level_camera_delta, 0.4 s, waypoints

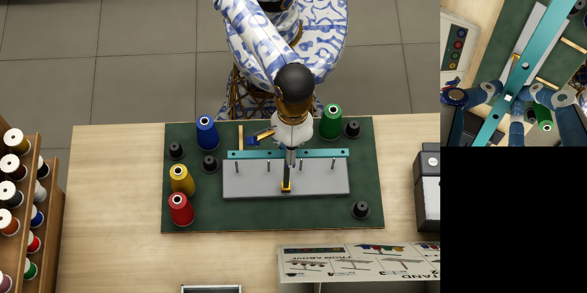R 61 1269 585, -1 100 -7, 6 7 100, 15, tips 0 -24 147, 11 8 143, -4 8 145. Base. Camera 2401, -6 90 43, 100 7 0

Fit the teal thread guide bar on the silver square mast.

R507482494500512499530t500489499i514507502m479508501 B500500500
